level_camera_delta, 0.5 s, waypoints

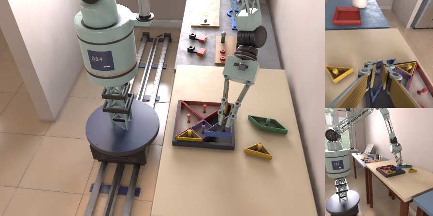R 206 898 856, -33 66 -67, -90 -1 43, 14. Camera 1015, -3 69 72, 100 4 0

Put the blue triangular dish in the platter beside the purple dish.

R502514501499502499486
